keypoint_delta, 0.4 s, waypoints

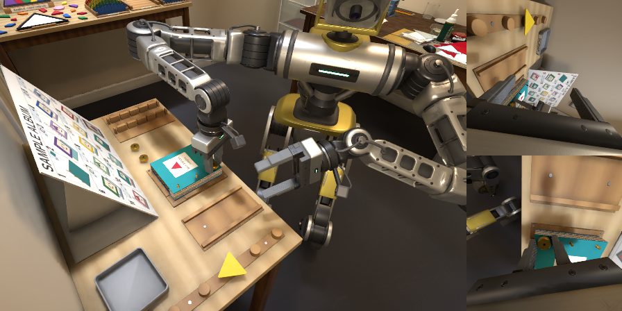R -33 527 503, 0 100 0, -52 0 -85, 31. L 84 443 376, -91 29 -29, -24 -95 -19, 110. Base. Camera 582, 3 70 71, 100 -4 0

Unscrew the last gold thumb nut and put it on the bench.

R500500500482500475518500525 L500500500 B500500500
